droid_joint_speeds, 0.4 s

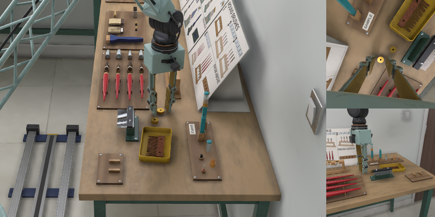R joints 41 49 91 0 39 -60, 678 -557 34, 0 0 -100, -33 95 0, 42. Torso joints 109. Base. Camera -917 -412 1136, 82 -8 -57, -6 -100 5

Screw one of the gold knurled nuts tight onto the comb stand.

[0.00, 0.01, 0.00, 0.00, -0.01, 0.00, 0.91, 0.000, 0.000, 0.000, 0.000]
